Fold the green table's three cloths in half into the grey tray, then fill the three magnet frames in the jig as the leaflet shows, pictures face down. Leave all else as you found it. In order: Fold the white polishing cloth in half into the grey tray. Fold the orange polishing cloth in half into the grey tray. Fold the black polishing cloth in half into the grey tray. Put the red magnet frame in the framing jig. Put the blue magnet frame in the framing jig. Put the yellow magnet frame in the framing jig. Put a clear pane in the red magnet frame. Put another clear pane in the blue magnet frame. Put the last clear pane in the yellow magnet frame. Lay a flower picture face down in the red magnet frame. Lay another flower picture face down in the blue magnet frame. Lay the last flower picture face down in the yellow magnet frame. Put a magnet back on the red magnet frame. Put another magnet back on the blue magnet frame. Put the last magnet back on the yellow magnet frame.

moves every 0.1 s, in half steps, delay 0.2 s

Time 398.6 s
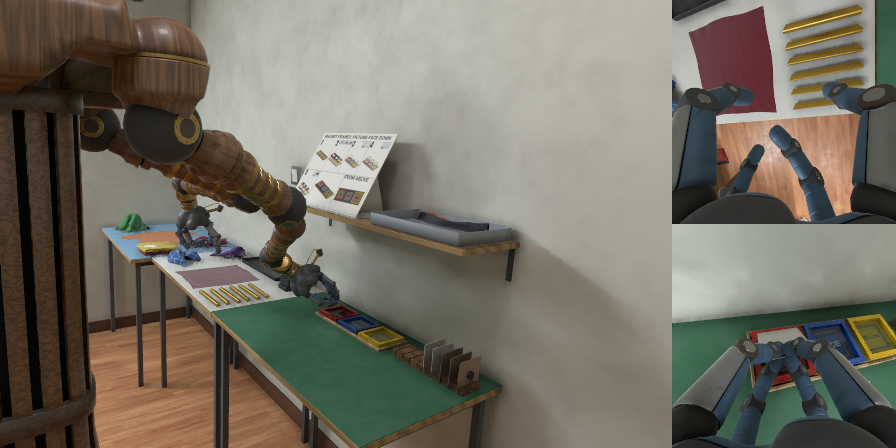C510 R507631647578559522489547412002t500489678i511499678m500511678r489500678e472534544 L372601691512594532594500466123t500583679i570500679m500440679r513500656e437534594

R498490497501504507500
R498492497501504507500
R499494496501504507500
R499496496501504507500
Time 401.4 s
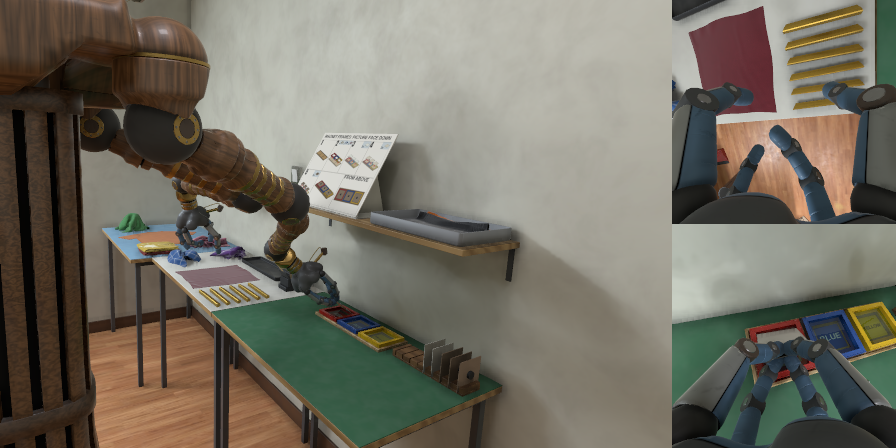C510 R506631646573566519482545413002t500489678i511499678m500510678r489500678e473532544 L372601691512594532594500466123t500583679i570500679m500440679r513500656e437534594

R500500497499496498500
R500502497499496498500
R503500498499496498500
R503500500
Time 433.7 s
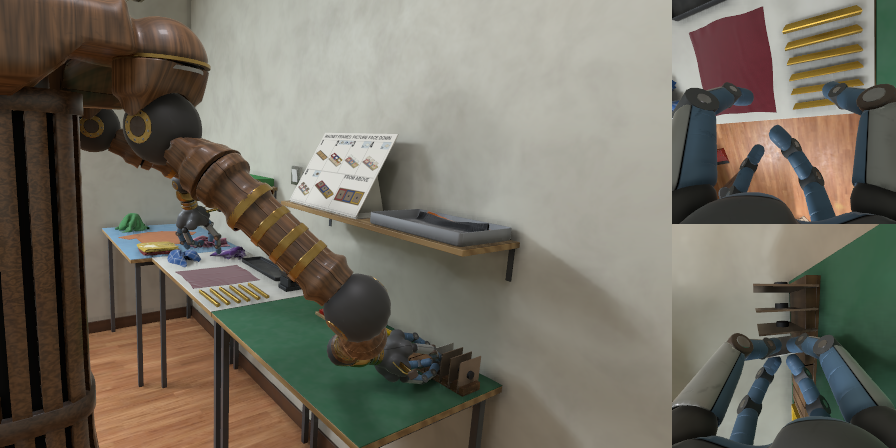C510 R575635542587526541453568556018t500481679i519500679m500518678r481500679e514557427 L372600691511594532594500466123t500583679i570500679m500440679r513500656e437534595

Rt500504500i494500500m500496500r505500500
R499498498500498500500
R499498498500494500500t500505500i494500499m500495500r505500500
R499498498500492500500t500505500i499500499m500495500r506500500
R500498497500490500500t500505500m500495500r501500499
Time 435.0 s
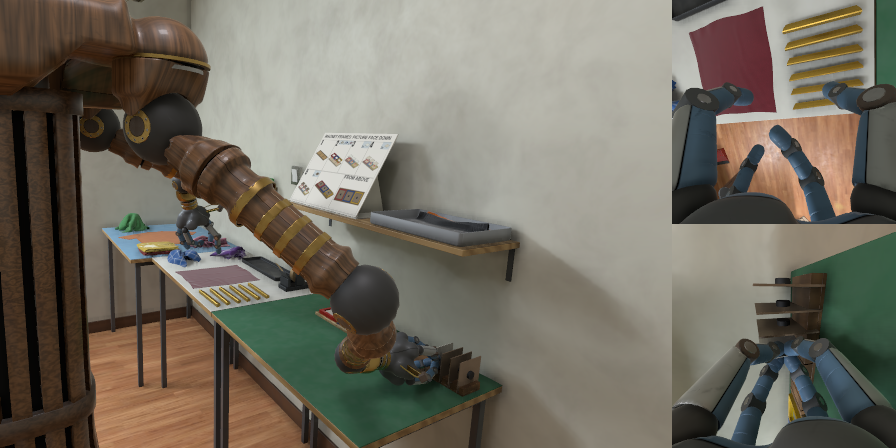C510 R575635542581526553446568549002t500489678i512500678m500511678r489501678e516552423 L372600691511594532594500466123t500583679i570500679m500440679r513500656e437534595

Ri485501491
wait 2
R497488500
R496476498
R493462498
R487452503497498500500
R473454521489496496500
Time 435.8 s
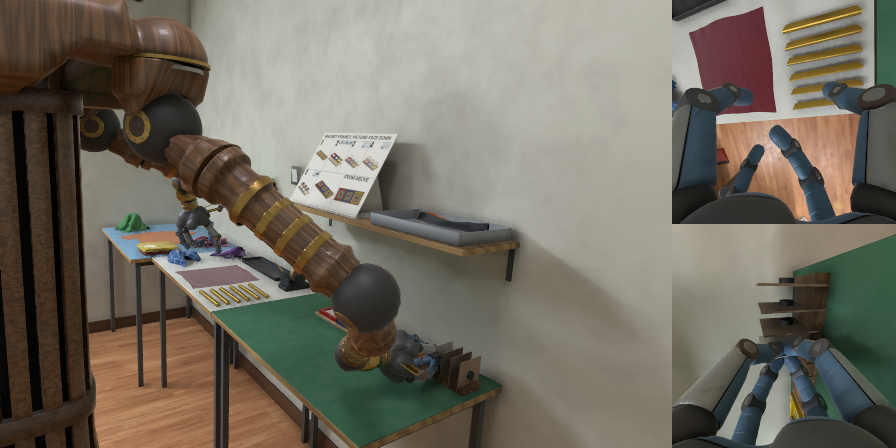C510 R575632542581526553446568549002t500489678i512500678m500511678r489501678e517550421 L373600691511594532594500466123t500583679i570500679m500440679r513500656e437534595

R462460539479494493500e531468537
R458474550474492492500r517498489
R462482549471490492500i486501492
R466488541468490492500
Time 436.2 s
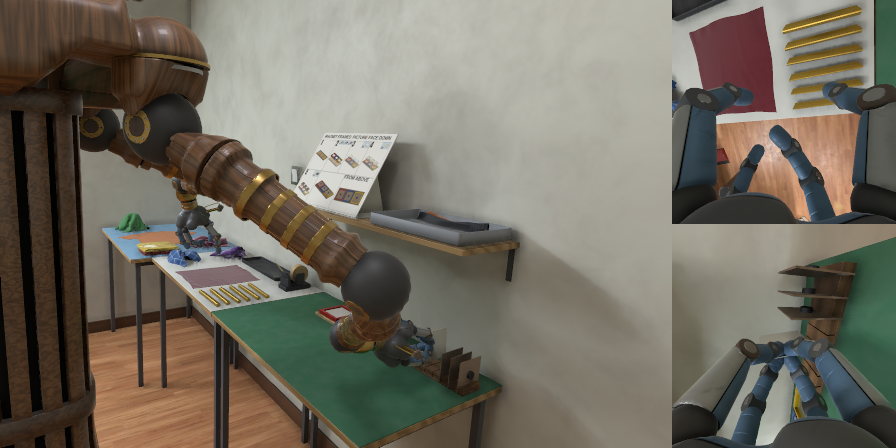C510 R569623547580529553447575540002t500489678i512500678m500511678r489501678e523543426 L372600691511594532594500466123t500583679i570500679m500440679r513500656e437534595

R471490535468490492500
R475492532469490493500
R478492530469490493500
R478494530468490492500
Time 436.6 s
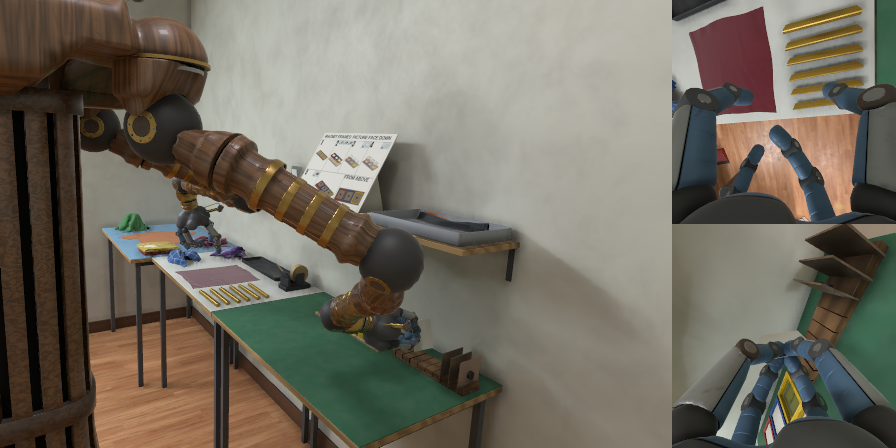C510 R562621556578536552449584519002t500489678i512500678m500511678r489501678e527538435 L373600691511594532594500466123t500583679i570500679m500440679r513500656e437534595

R479494529468490492500
R482494529469490493500
R484496528469490493500
R481496528469490493500
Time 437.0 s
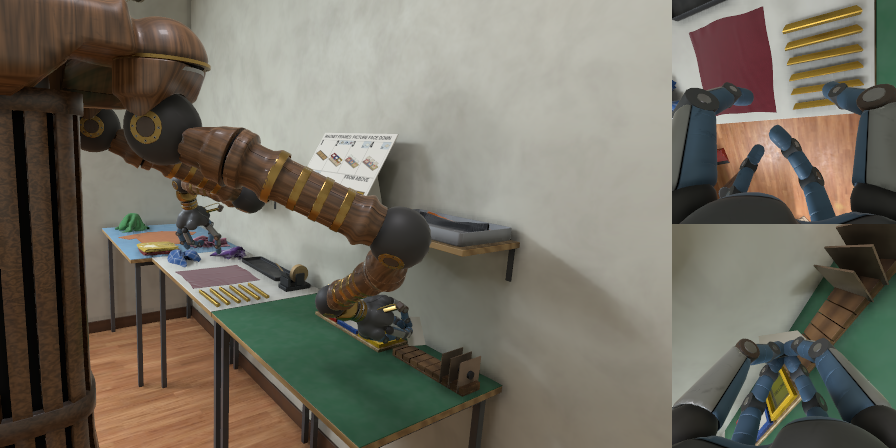C510 R557620563576544548454589492002t500489678i512500678m500511678r489501678e533528451 L372600691511594532594500466123t500583679i570500679m500440679r513500656e437534595

R481496528469492493500
R480496530468492492500
R480498533468490492500
R480498533469490493500i487502492m499483489r518497489e496466579
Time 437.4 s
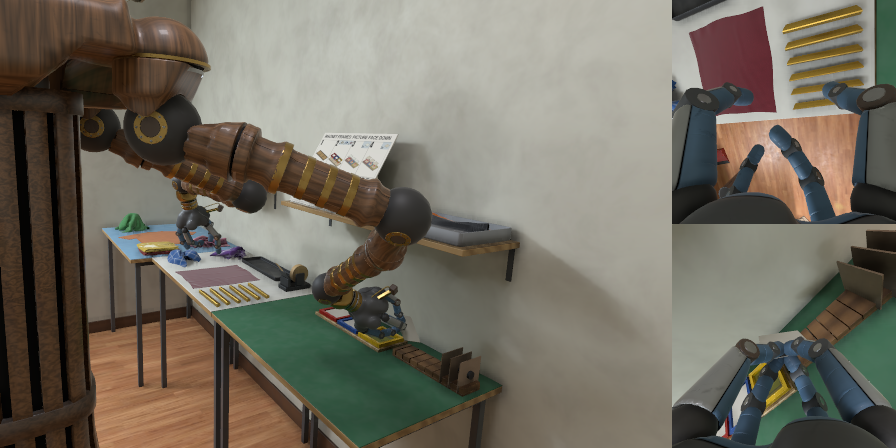C510 R554620569576550542461586468002t500489678i512500678m500511678r489501678e534522465 L372600691511594532594500466123t500583679i570500679m500440679r513500656e437534595

R479498534469490493500e492470577
R478498537468490492500e486480574
R478502540468490492500e480502566
R479504544469490493500e477518556
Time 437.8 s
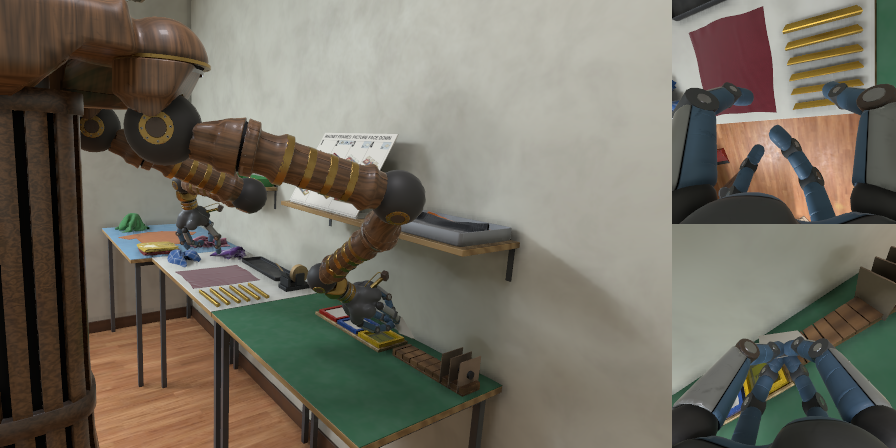C510 R549620577576555536470578445002t500489678i512500678m500511678r489500678e532515481 L372600691511594532594500466123t500583679i570500679m500440679r513500656e437534595

R476508547469490493500e473514564
R472514549469490493500
R472516555471492492500
R475520550477494493500
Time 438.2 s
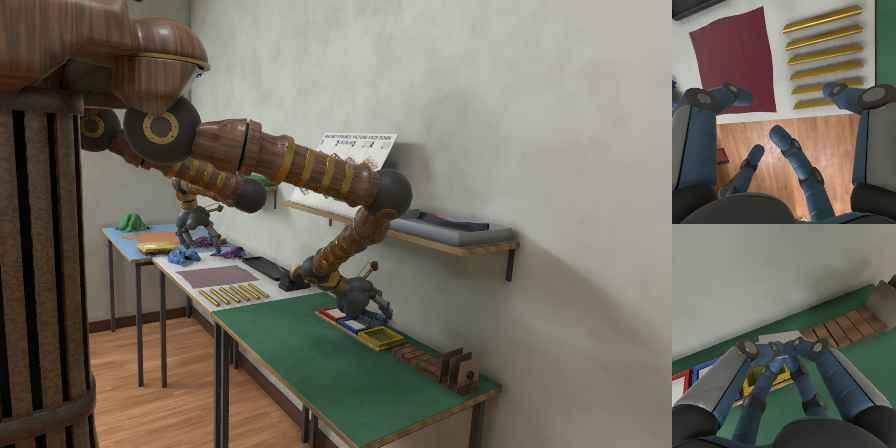C510 R545622587576558528479564426002t500489678i512500678m500511678r489500678e527517496 L372600691511594532594500466123t500583679i570500679m500440679r513500656e437534595

R479524542485494497500
R485520527492496499500
R491514515
R496508505
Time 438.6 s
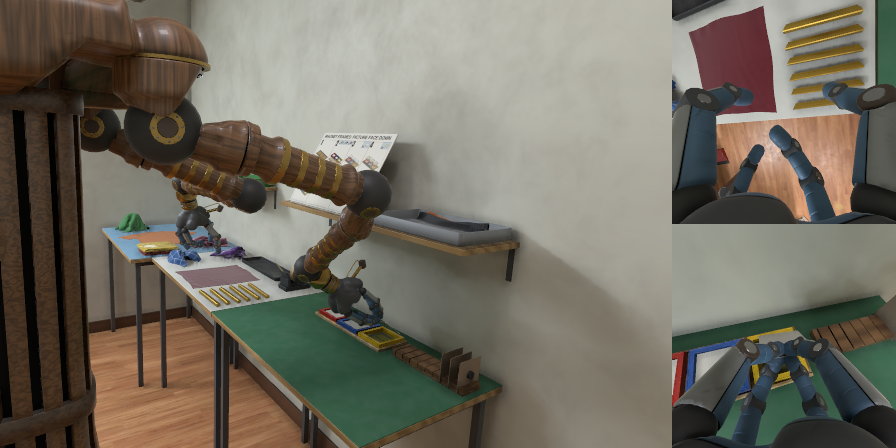C510 R540627597578559523485552416002t500489678i512500678m500511678r489500678e520520507 L372601691511594532594500466123t500583679i570500679m500440679r513500656e437534595

hold
hold
Ri488502493m498482489r518496489
hold
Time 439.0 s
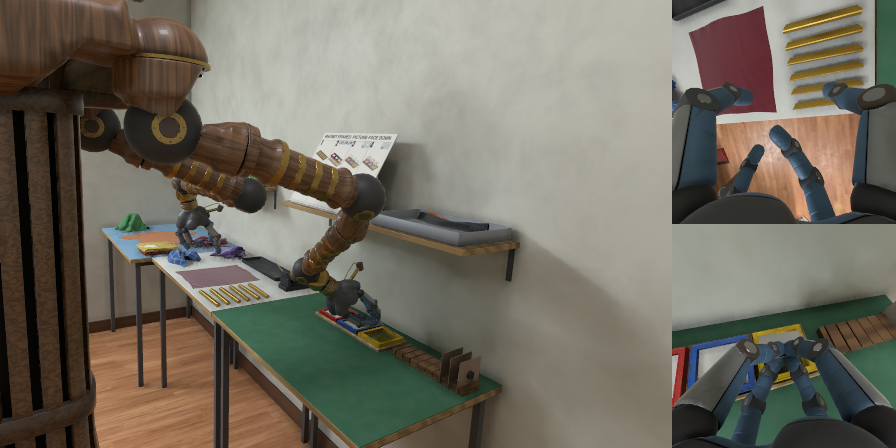C510 R539629599578559523486551415002t500489678i512500678m500511678r489500678e518521509 L372600691512594532594500466123t500583679i570500679m500440679r513500656e437534595

hold
R500498497
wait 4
R499500498
R500502500
R499502498
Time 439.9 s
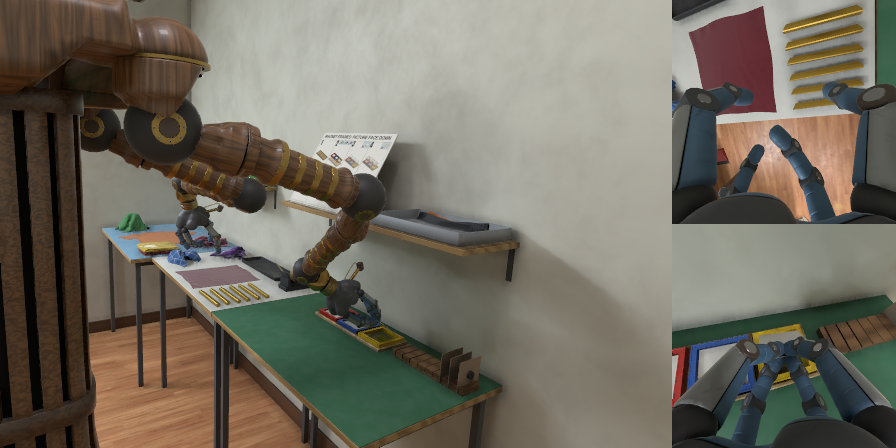C510 R539629599578559523486551415002t500489678i512500678m500511678r489500678e518521509 L372601691512594532594500466123t500583679i570500679m500440679r513500656e437534595

R499502498
R499504498
R500504497
R500502497
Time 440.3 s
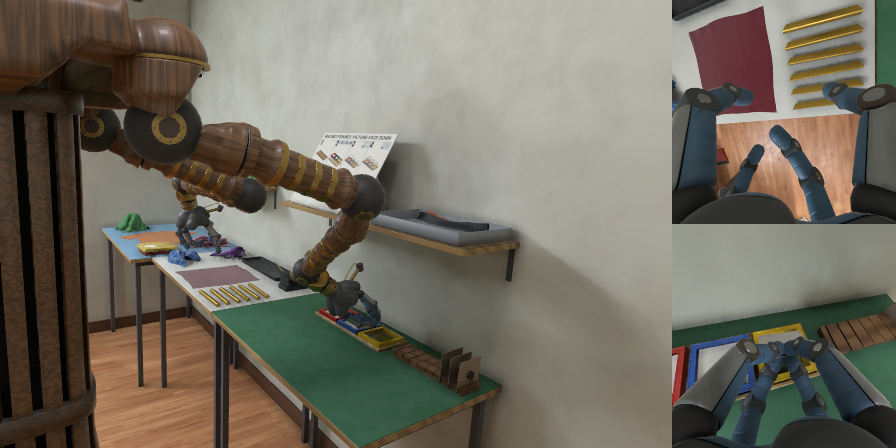C510 R539630599578559523486551415002t500489678i512500678m500511678r489500678e518522509 L372601691512594532594500466123t500583679i570500679m500440679r513500656e437534595

R502500496
hold
R501498494i489502494
R501498494
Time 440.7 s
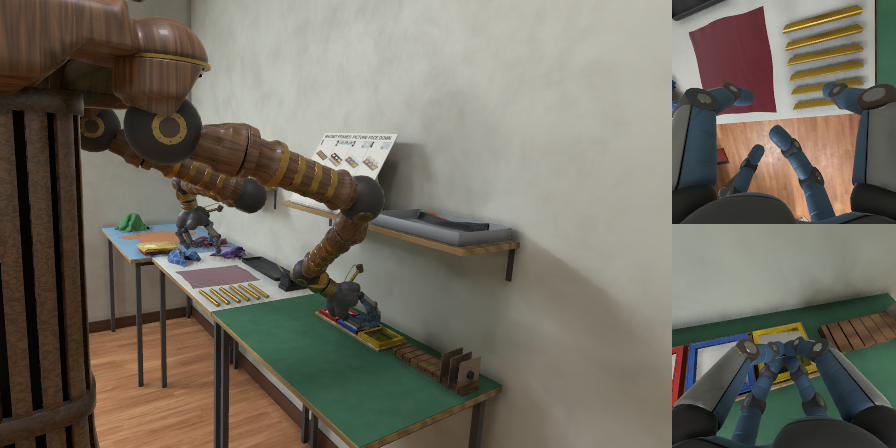C510 R539631599578559523486551415002t500489678i512500678m500511678r489500678e517523509 L372601691512594532594500466123t500583679i570500679m500440679r513500656e437534595

R501500494499498498500
hold
R499500498498498497500
R499502498496496498500
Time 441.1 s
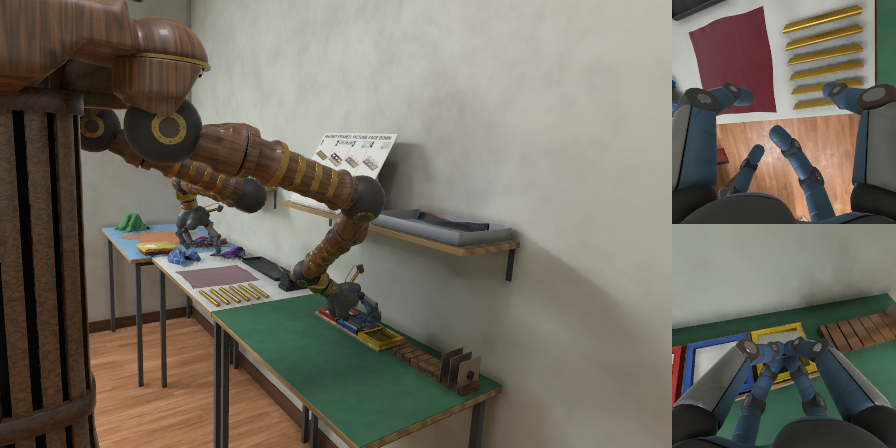C510 R540631598578559523487551415002t500489678i512500678m500511678r489500678e518523509 L372600691512594532594500466123t500583679i570500679m500440679r513500656e437534595

R499502498496496498500
R502500499498496497500e498514494
R503502500499496498500e500522487
R504502499499498498500e499520488
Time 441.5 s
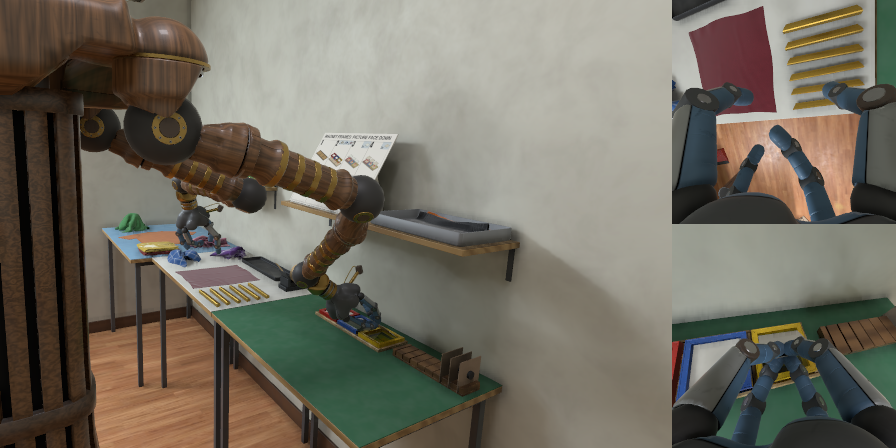C510 R539632598578558523489549414002t500489678i512500678m500511678r489500678e517523510 L372601691512594532594500466123t500583679i570500679m500440679r513500656e437534595

R503500500e496512498
Re497506500
R500500500
hold
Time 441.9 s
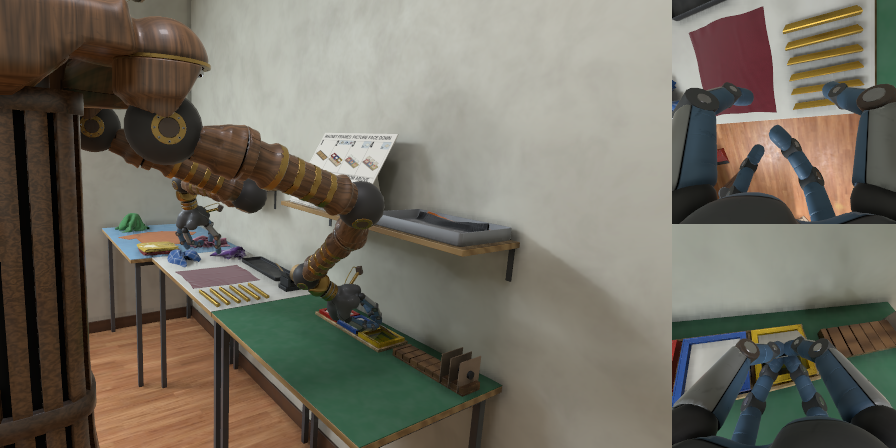C510 R540632599578557524492548413002t500489678i512500678m500511678r489500678e517526508 L372600691512594532594500466123t500583679i570500679m500440679r513500656e437534595

Rt501512493m499482488r519495488
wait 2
Rt500506497i494501498m499491495r510498495
R499498496t500501500i499500500m500500501r500501500
R501498494t500499500i501500500m500501500r499500500
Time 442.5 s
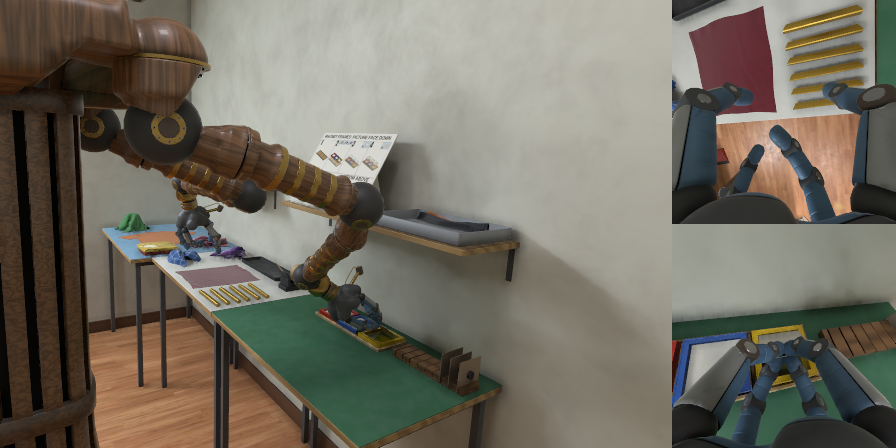C510 R540633599578557524492548413002t500489678i512500678m500510678r489500678e517526508 L372600691512594532594500466123t500583679i570500679m500440679r513500656e437534595

Rt500499499i502500499m500501499r499500499
R501498494t500498499i502500499m500502499r499499499
R499496496t500498499i503500499m500502499r498499499
R496494495t500495500i506501500m500505500r495499500
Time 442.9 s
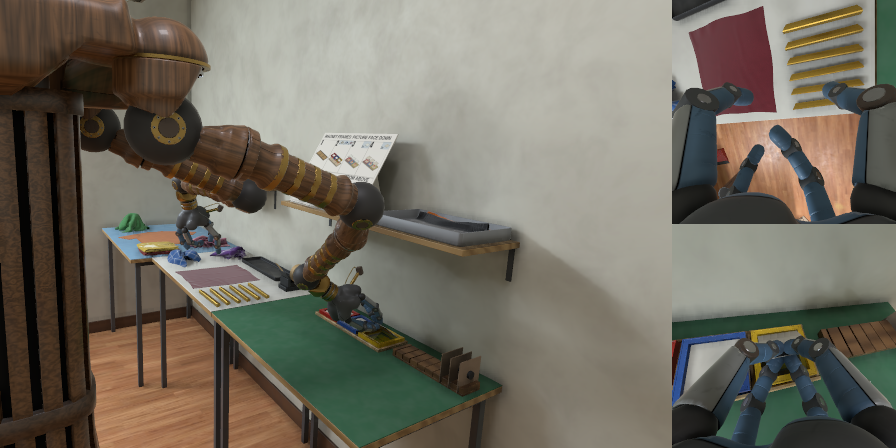C510 R541633599578557524492548413007t500487679i514499678m500513679r487501679e517526507 L372600691512594532594500466123t500583679i570500679m500440679r513500656e437534595

R495494494t500495500i505501500r494500500
R494494492i502501501r496500501
R494494492
R491494492i500500501
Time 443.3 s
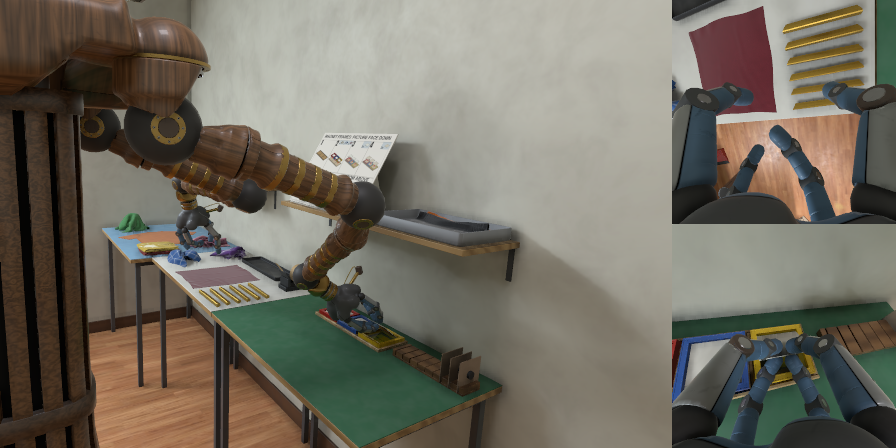C510 R540632598578557524492548413016t500482678i519500678m500517678r482500678e518526507 L372601691512594532594500466123t500583679i570500679m500440679r513500656e437534595

R491496492t500500501
R492502493m500501500
R495506494
R495508494
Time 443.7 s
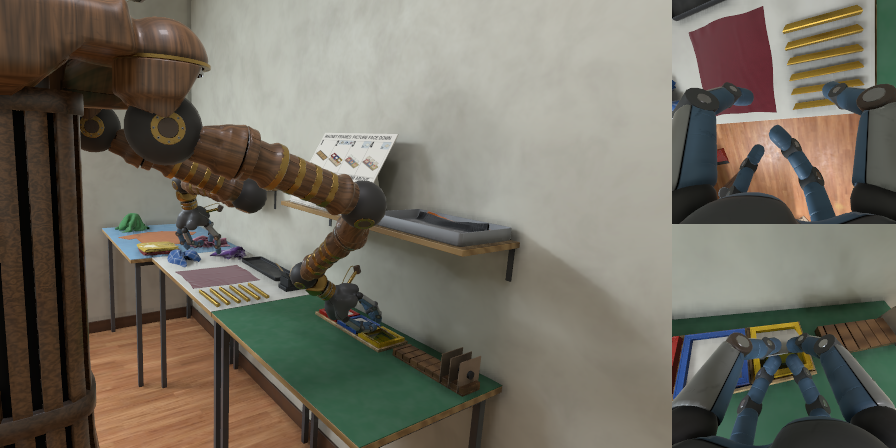C510 R538631597578557524492548413018t500481679i519500679m500518678r481500679e518526506 L372600691512594532594500466123t500583679i570500679m500440679r513500656e437534595

R496508495
R495508496
R496510495
R495510494
